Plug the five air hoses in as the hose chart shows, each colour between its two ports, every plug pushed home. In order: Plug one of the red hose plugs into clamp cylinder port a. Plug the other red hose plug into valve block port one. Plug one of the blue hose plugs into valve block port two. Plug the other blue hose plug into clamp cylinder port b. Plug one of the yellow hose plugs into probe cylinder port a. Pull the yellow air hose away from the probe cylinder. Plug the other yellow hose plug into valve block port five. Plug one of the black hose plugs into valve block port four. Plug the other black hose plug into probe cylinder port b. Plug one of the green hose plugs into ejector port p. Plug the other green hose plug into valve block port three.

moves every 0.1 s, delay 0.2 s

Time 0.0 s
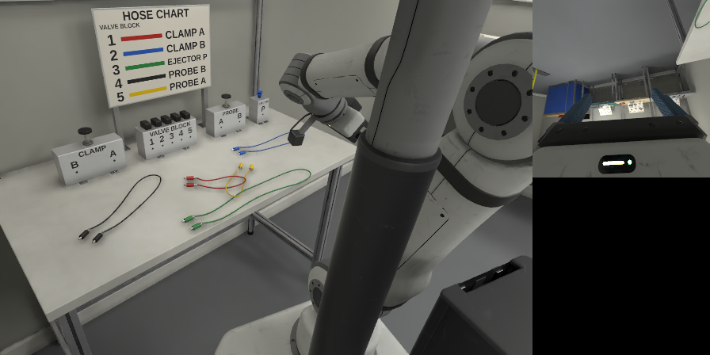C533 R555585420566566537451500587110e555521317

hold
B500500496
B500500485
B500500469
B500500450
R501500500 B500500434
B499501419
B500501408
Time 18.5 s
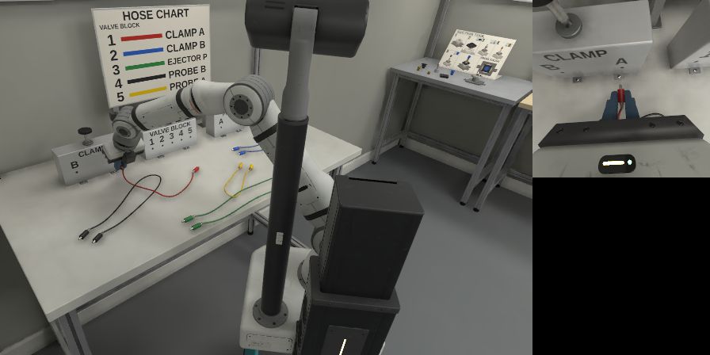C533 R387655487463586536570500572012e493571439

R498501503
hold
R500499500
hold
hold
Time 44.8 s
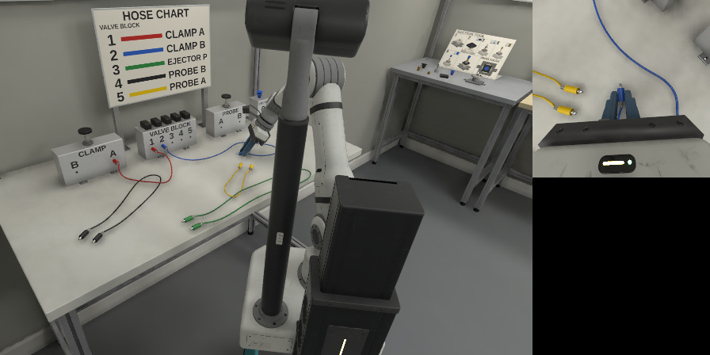C533 R482663540449585489479500598012e537565471

hold
R500497500
R500491500
R498481498
R494473496
R485469489500503500500
R475469481500506500500
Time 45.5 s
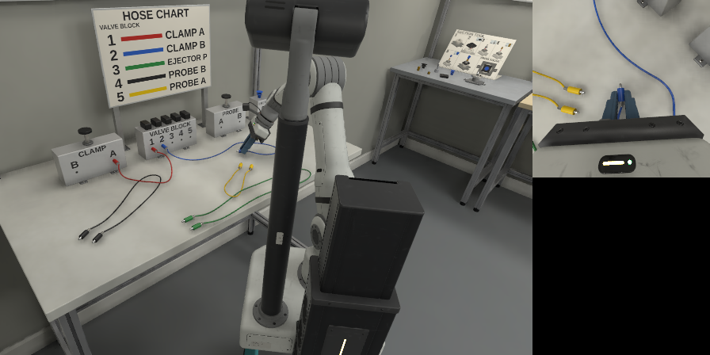C533 R482659539449585489480500598012e538563469

R465477474500507500500
R458488469500508500500
R455495468500510501500
R455496467500511501500
R455497467499512501500
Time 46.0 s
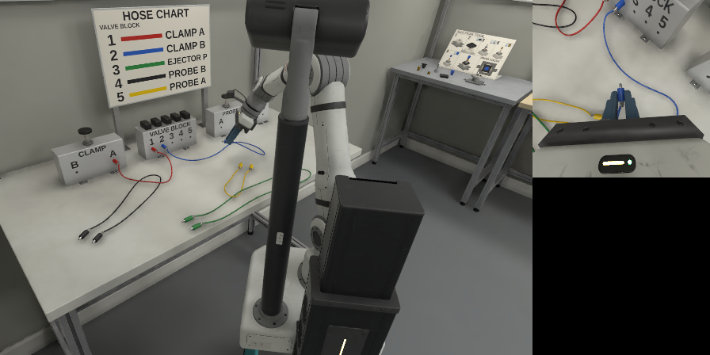C533 R467647528449586495490500600012e535557456

R455498467499512501500
R455498466500512501500
R455497466500513500500
R455498467500514500500
R455498467500514501500
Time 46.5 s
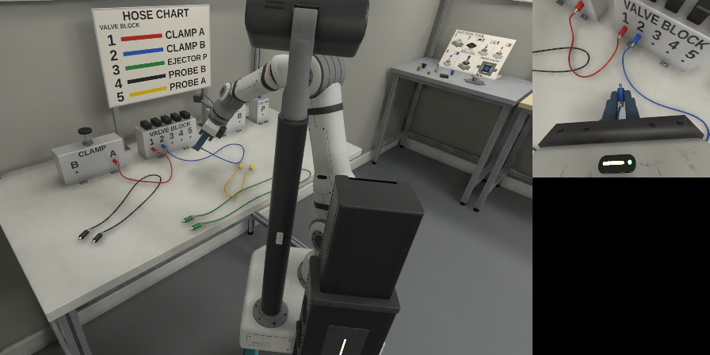C533 R443646510448585507513500599012e530555445

R455497467499513501500
R455497467499513501500
R455498467499513501500
R455498466499513501500
R456498467500513501500
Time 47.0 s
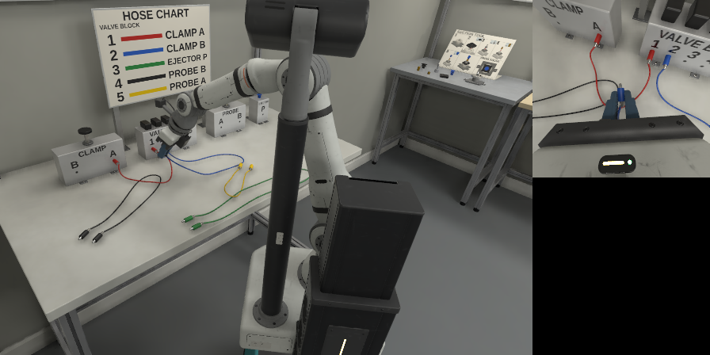C533 R418644492452585520537500593012e520556438

R456499467500513501500
R456502467499512500500
R455506468499510500500
R456512470500509501500
R458516474500509501500
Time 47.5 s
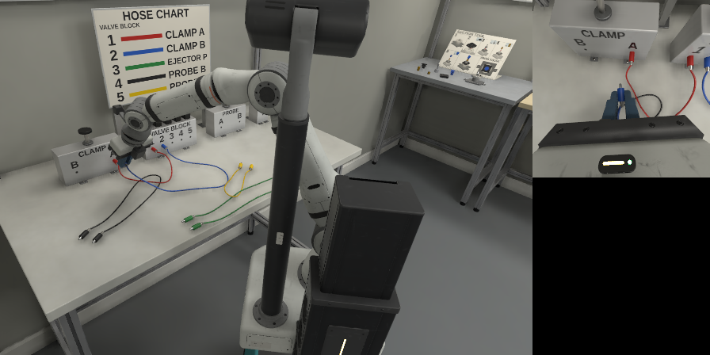C533 R394644473458585531558500581012e504562433

R462517487500507500500
R467516500500504500500
R475512508500502501500
R482508510
R488505510
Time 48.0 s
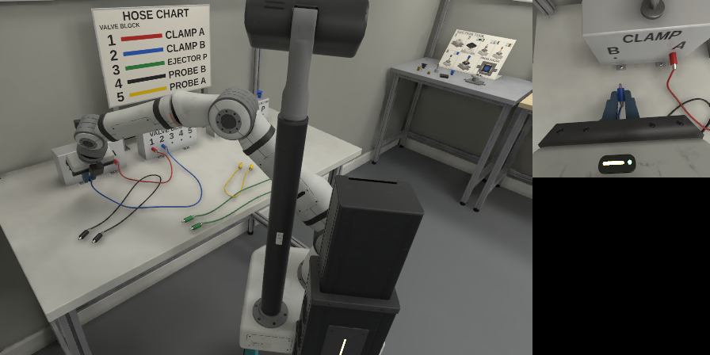C533 R373652463463585537569499572012e483577430

R492504508
R494502506
R496501505
hold
hold
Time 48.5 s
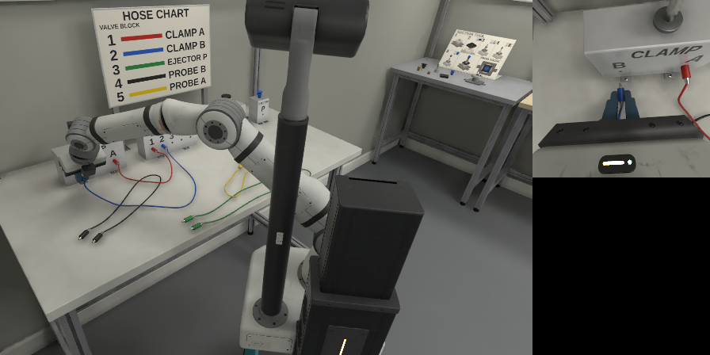C533 R366655468462585537570500572012e477584432

hold
R500500500
R499500501
R497499504
R495499507
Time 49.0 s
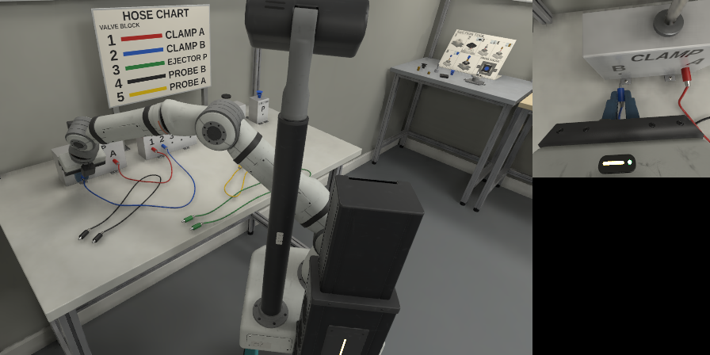C533 R365655468462585537570500572012e477585433

R494500507
R494501506
R494500505
R495501505
R494500506
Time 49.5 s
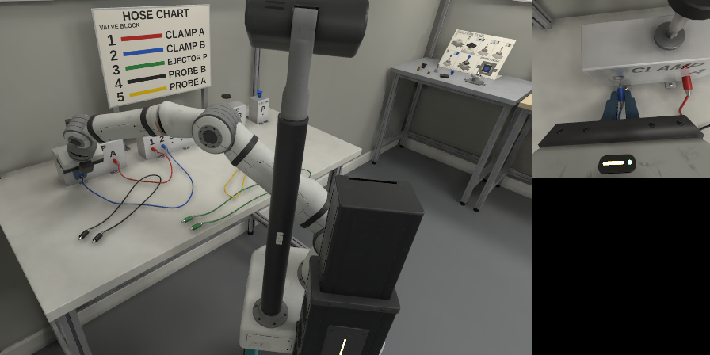C533 R362655472462585537570500572012e475588434

R493500508
R491500509501500501500
R490500510
R492500508
hold
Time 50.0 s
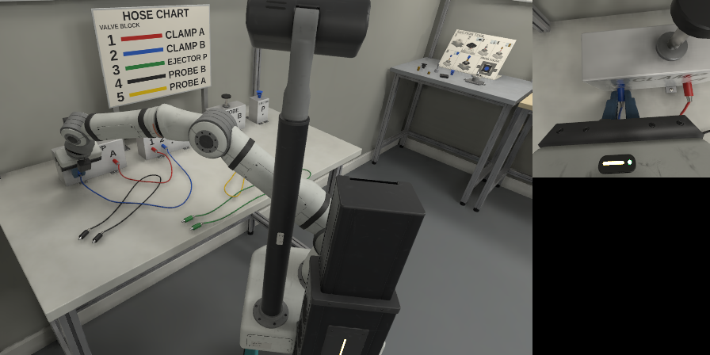C533 R360655473464586536570499571012e472592436

R495500505
R497500503
R498500503
hold
hold
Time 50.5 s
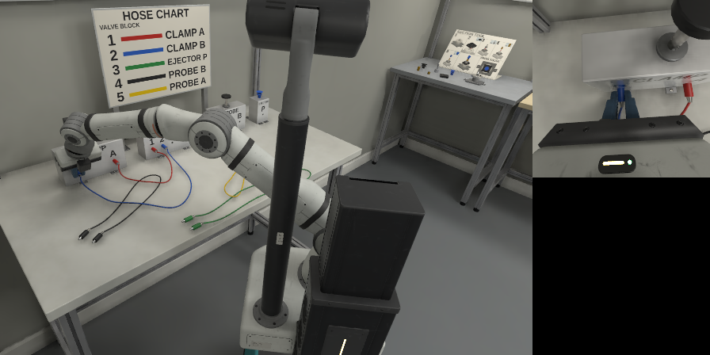C533 R360655473463585537570499571012e472592436

R500500501
R502500499
R502500498
hold
hold
R502500498499500500516
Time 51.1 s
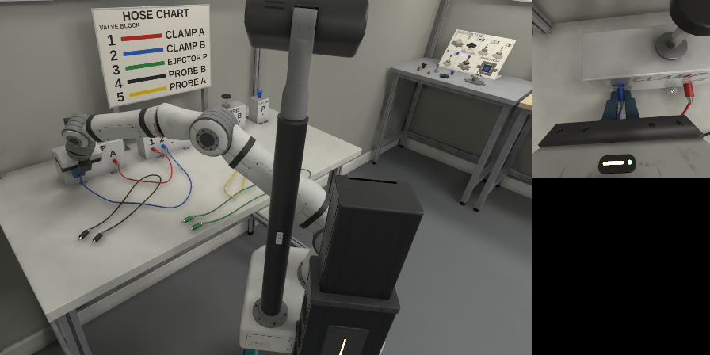C533 R360655473462584537570500572012e473590435

hold
hold
hold
hold
hold
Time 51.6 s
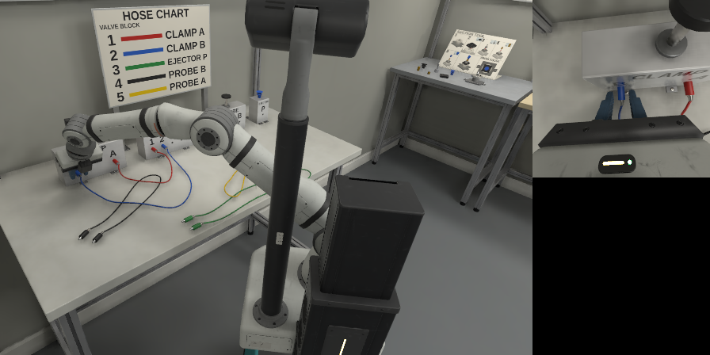C533 R361656473462585537570500572028e473590435

R502497499
R504492497
R509486495
R516481495
R528478498500503499500
R542480504500506499500
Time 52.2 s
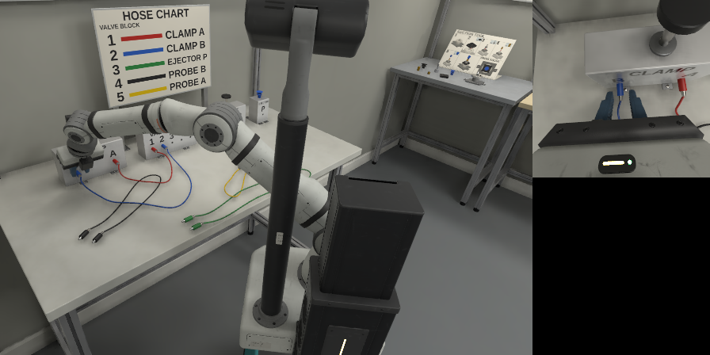C533 R364651471462585537570500572028e476587434

R552486511500508500500
R558492518500511500500
R560498521499513499500
R560500522499514499500
R560500523499515499500
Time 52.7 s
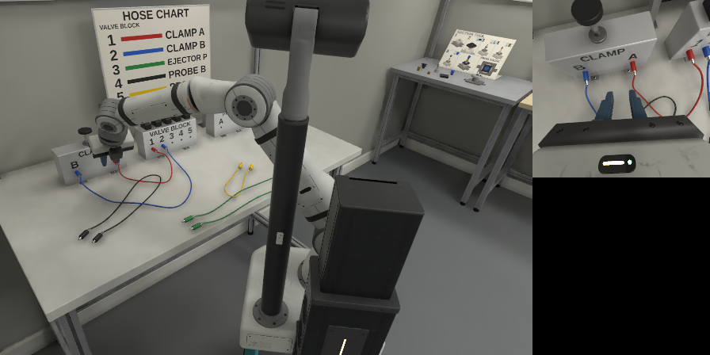C533 R389644477467585542579500561028e493569433

R560500524499516499500
R560500524499517499500
R561500523500517499500
R561500523500517499500
R560500524499517499500
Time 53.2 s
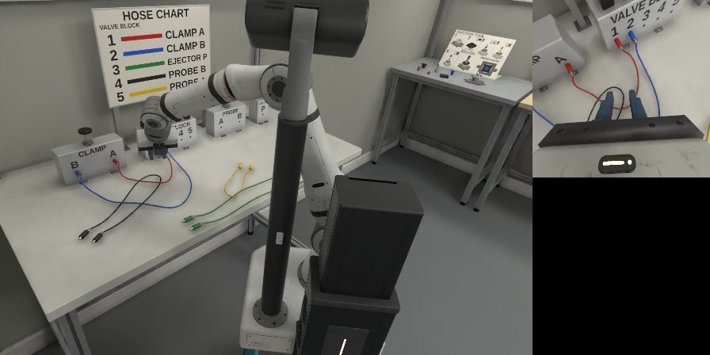C533 R422644490481585548593501535028e512558433

R560500524499516499500
R560500523499516499500
R560502523500515499500
R559507523500513499500
R553511520500511500500
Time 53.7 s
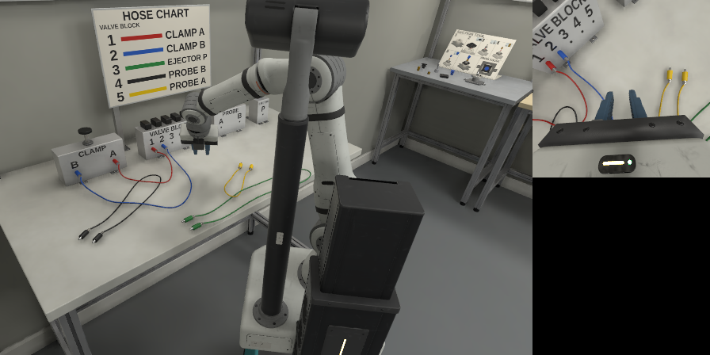C533 R455644503496586551600500506028e528552432

R543513516500509500500
R532513512500506499500
R523511508500504499500
R515508505500503500500
R509506503
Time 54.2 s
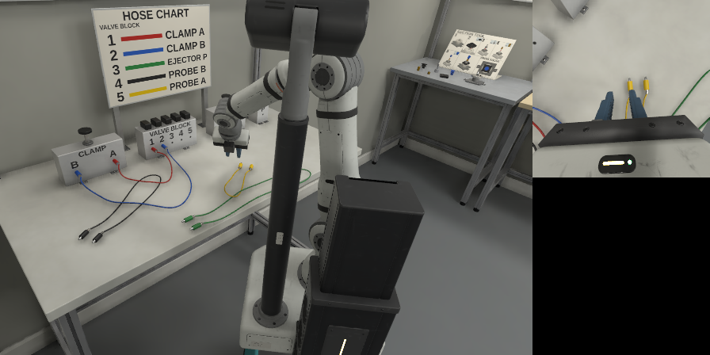C533 R479650512505586550600500490028e537550432

R504503502
hold
R500500500
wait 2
R501506503
R502512506500499499500
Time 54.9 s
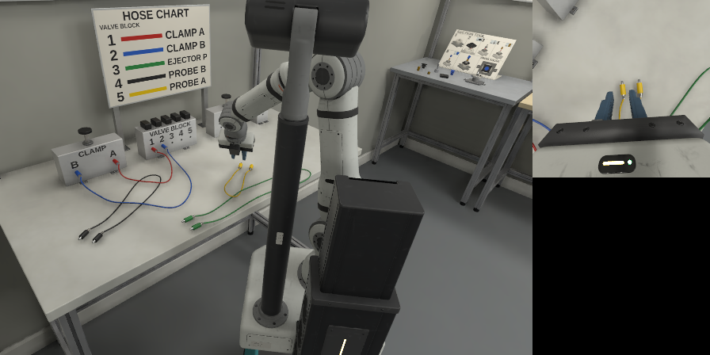C533 R482652513506586550599500488028e537550432

R503519507
R503522506500499500500
R502518504
R501512502500499500500
R500507500
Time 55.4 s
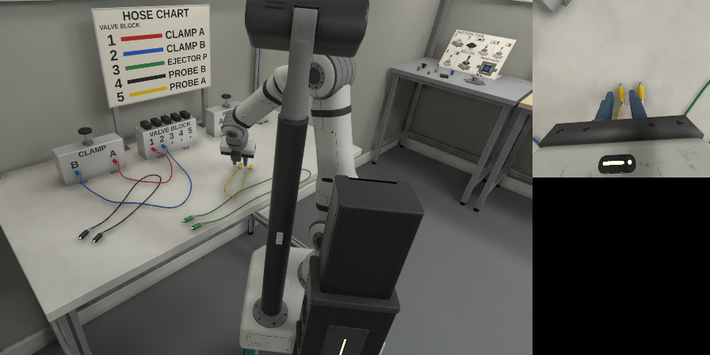C533 R483661516506586550599499490028e534552437

R500505500
hold
hold
R500501500500500500472
hold
hold
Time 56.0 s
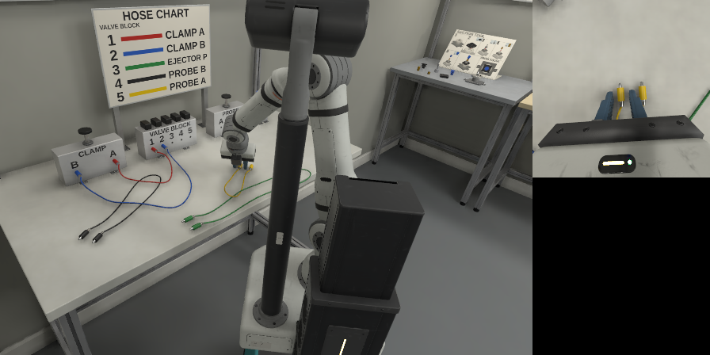C533 R483664516505586551600499490028e532553439

hold
hold
hold
hold
hold
R499497500
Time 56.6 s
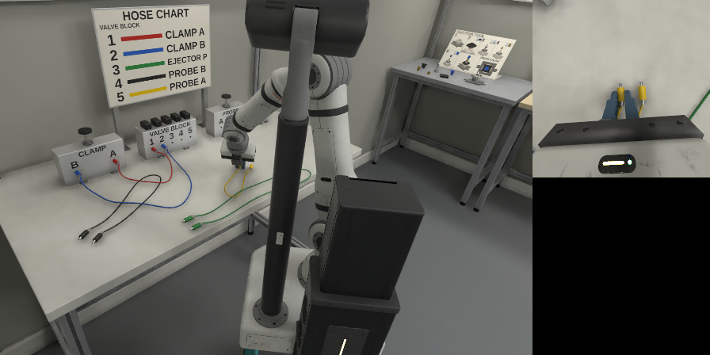C533 R483663516505586551600499490011e532553439

R499491499
R500481497
R500472495500499500500
R498461489500497500500
R497453483500494500500
R497450475500491500500
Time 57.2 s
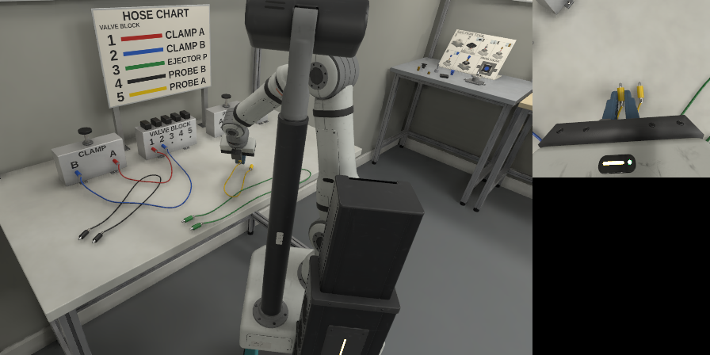C533 R483656515505586551600500491011e536551435

R497451469501489500500
R496452463501487500500
R496453460501486500500
R496452462501486500500
R496450466500486500500
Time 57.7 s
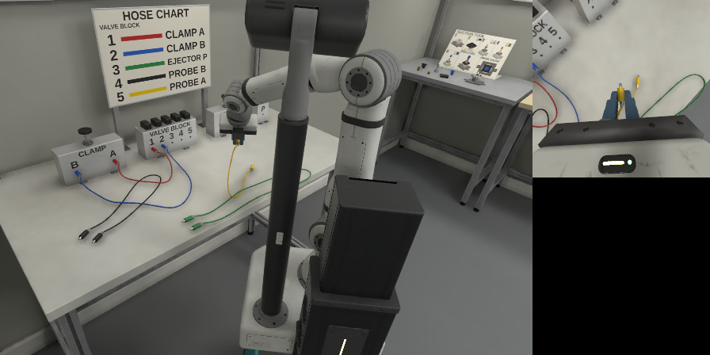C533 R481630500496585552600500509011e554548418

R496447471500485500500
R497445475501486500500
R498442480501487500500
R498442484500488500500
R498444488500490500500
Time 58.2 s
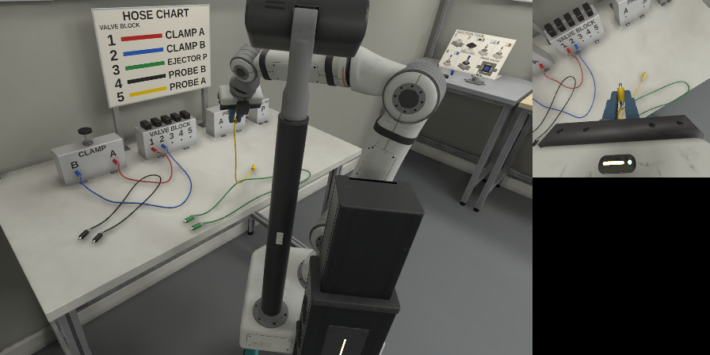C533 R480602483481584550594500535011e571550407

R499448491501492500500
R499455494501495500500
R499461496
R499463498
R500463498500500500500
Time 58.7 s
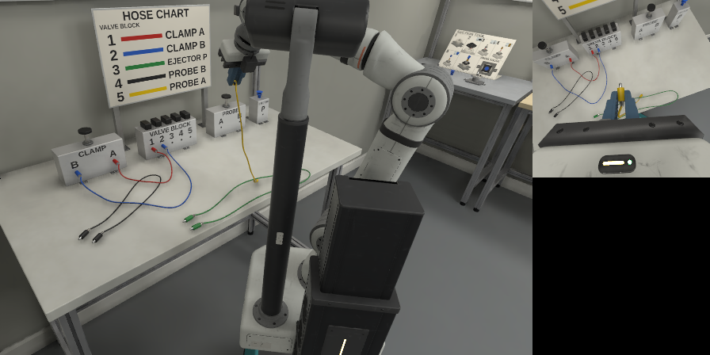C533 R479573476473584547586500551011e573551407

R500465498
R500469499
R500475500
R500481500
R500490500
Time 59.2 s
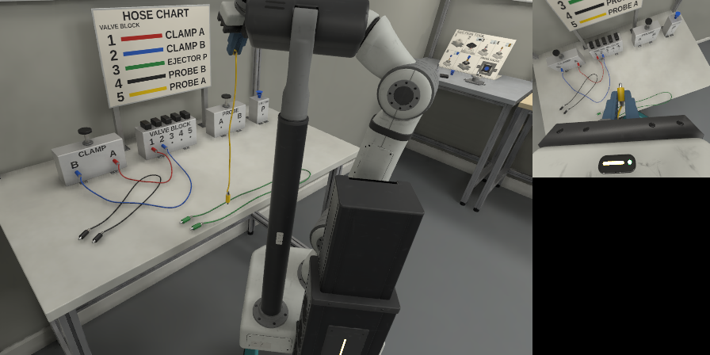C533 R479553475473584547586500551011e567549411

R500497500
hold
hold
hold
hold
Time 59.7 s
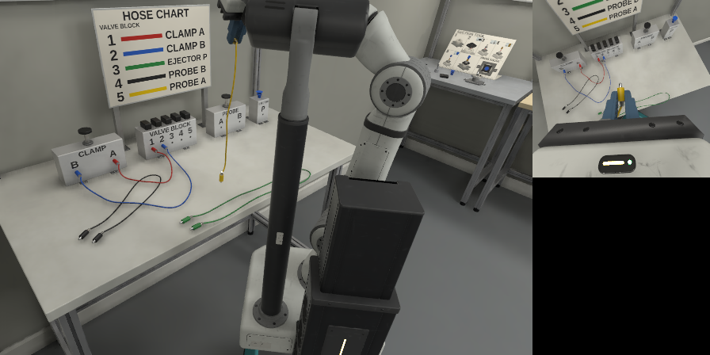C533 R479548475473584547586500551011e565549412

hold
hold
hold
hold
hold
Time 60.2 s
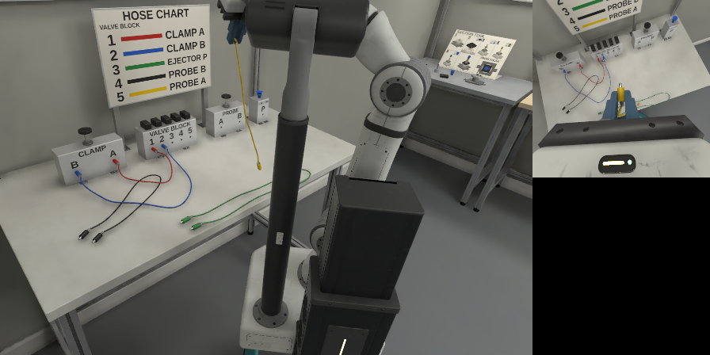C533 R479548475473584547586500551011e565549412

hold
hold
hold
hold
hold
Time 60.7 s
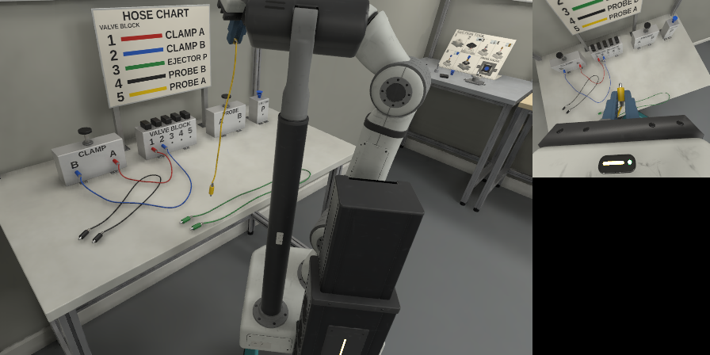C533 R479548475473584547586500551011e565549412

hold
hold
hold
hold
hold
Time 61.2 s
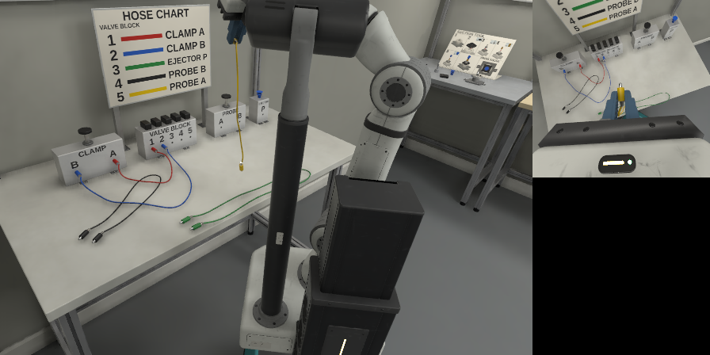C533 R479548475473584547586500551011e565549412

hold
hold
hold
hold
hold
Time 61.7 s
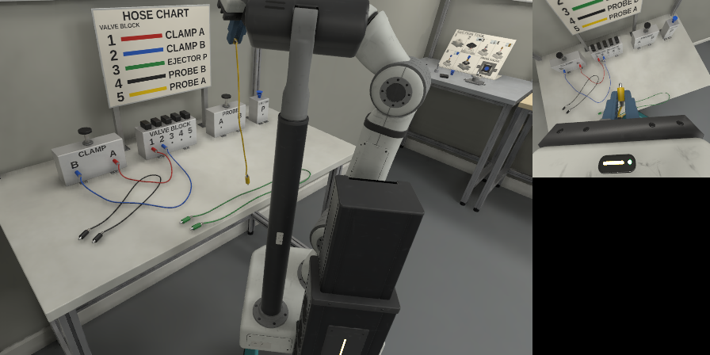C533 R479548475473584547586500551011e565549412

hold
hold
hold
hold
hold
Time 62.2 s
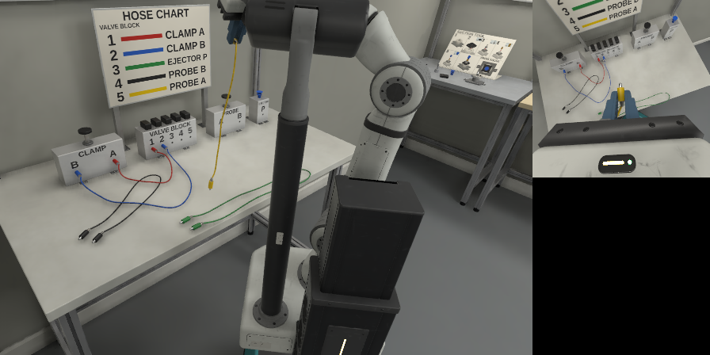C533 R479548475473584547586500551011e565549412

hold
hold
hold
hold
hold
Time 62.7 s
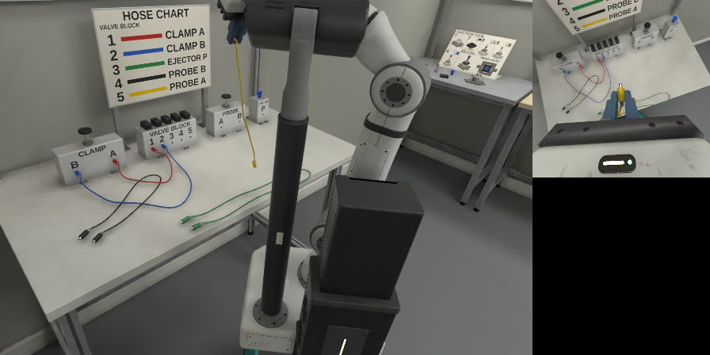C533 R479548475473584547586500551011e565549412

hold
hold
hold
hold
hold
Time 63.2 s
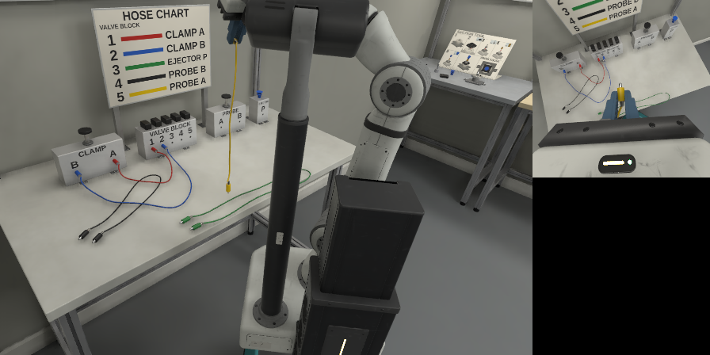C533 R479548475473584547586500551011e565549412

hold
hold
hold
hold
R495501511
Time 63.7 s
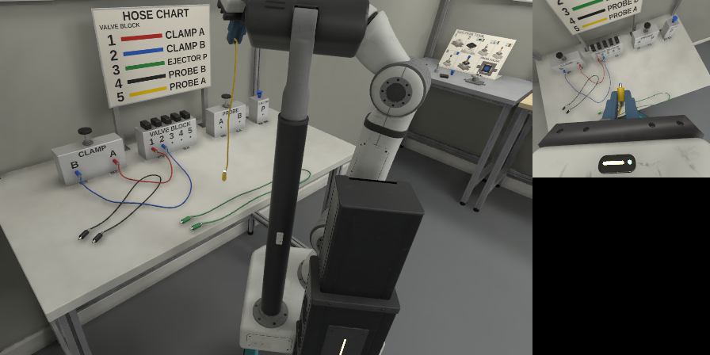C533 R479548475473584547586500551011e565549412

R489503524
R483505537
R480506545500499500500
R480510551500498500500
R482514555501498500500
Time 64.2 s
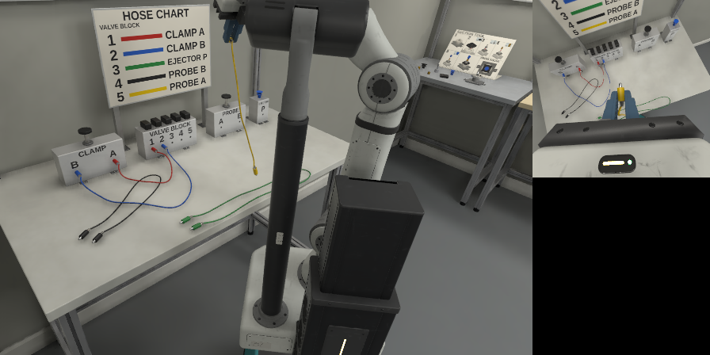C533 R475549484473584546586500551011e558548415

R488517555501498500500
R493521554500497500500
R499526552500497500500
R505530550501497500500
R512534546501496500500
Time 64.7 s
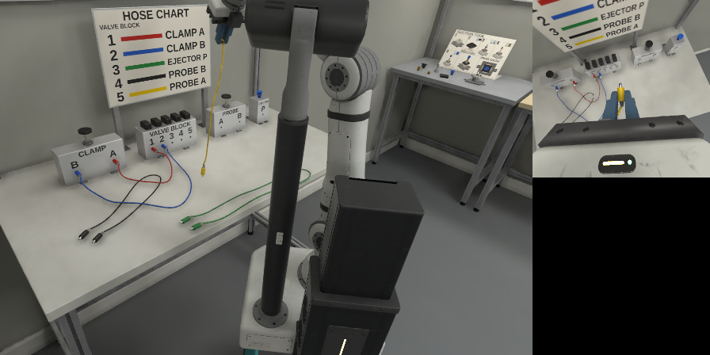C533 R466558513471585544583500555011e543549429

R516537542500496500500
R517540539500497500500
R517543536500497499500
R515547532500496499500
R512550529500496499500
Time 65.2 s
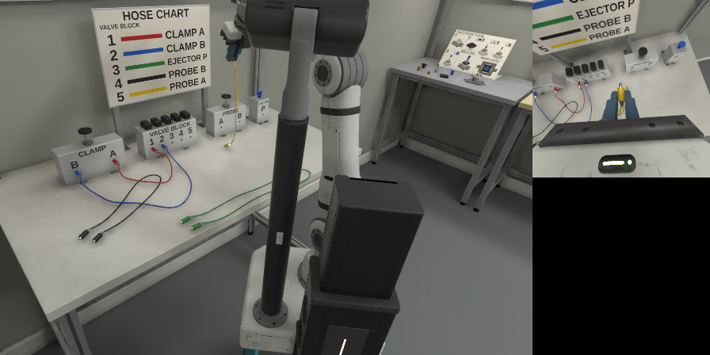C533 R472577538468585542580500561011e540551438

R509553524500497499500
R506555520499497500500
R503556515499497500500
R501557512500497499500
R499558510500497499500
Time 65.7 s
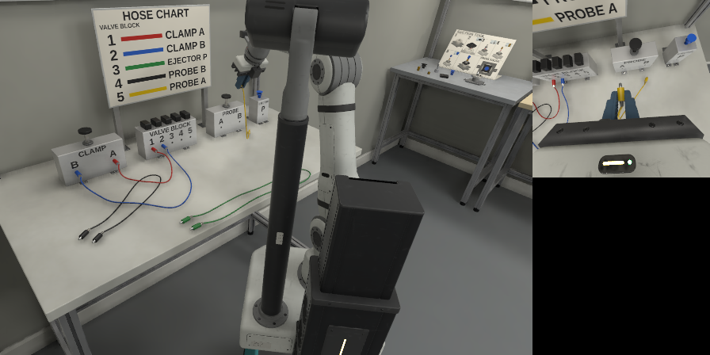C533 R477605553466586539575500566011e539553447

R499558509500497500500
R497558509500497500500
R494555510
R487545515500499500500
R482533518500499500500
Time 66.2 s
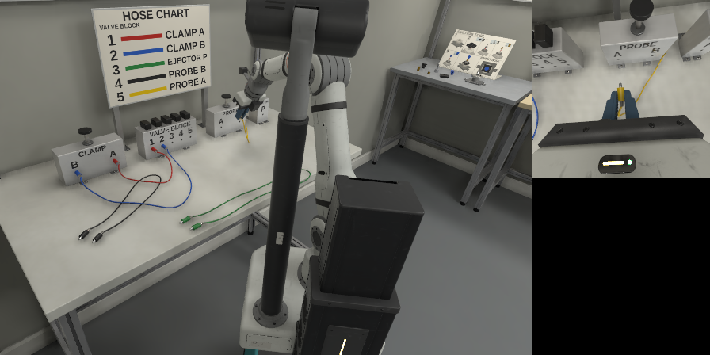C533 R477637559464586536571500570011e536558457

R482521518
R484512515
R487506512
R491504509
R494502506
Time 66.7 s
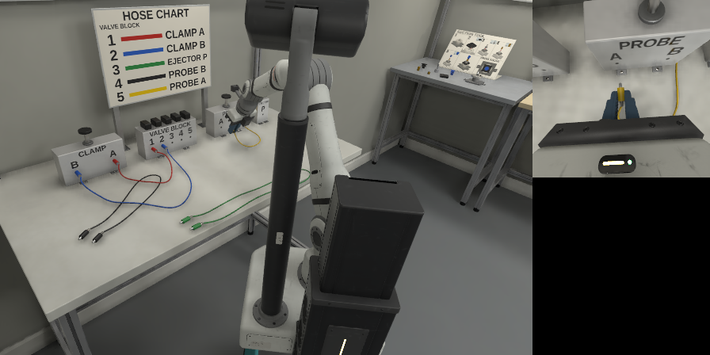C533 R468654567464586535570500571011e528566470

R495501504
hold
R499500501
hold
hold
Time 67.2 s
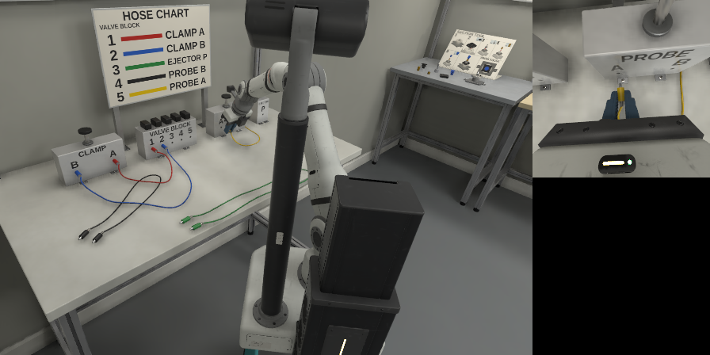C533 R465656570464586536570500571011e526569473

R496498503
R492497505501499501500
R492499505
R494500505
R495501505
